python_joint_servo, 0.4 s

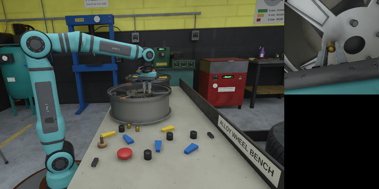R joints 35 -5 107 0 78 -46, 504 -314 158, 0 0 -100, -18 98 0, 20. Base. Camera -382 -809 435, 82 49 -28, 51 -86 -3
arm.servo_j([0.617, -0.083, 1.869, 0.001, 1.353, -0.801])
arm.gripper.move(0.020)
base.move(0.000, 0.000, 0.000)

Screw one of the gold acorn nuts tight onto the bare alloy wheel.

arm.servo_j([0.618, -0.082, 1.867, 0.002, 1.356, -0.638])
arm.gripper.move(0.000)
